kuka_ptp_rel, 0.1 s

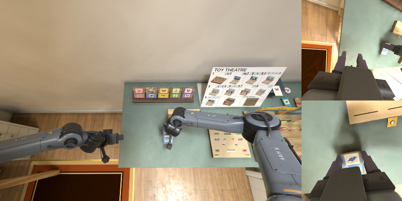R joints 54 27 -104 94 -60 -35 150, 330 -111 29, 3 0 -100, 3 -100 0, 64. L joints 55 63 -104 127 -36 -34 133, 290 181 136, 17 -30 -94, 0 -95 31, 36. Torso joints 744. Base. Head 0 69. Camera 216 0 891, 36 0 -93, 0 -100 0

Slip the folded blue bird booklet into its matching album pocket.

R: PTP_REL {A1 1.60, A2 -0.92, A3 -1.14, A4 0.61, A5 1.39, A6 -2.94, A7 1.41}
R: GRIP(59.7)
L: PTP_REL {A1 0.02, A2 -0.03, A3 0.01, A4 0.04, A5 -0.04, A6 -0.02, A7 0.07}
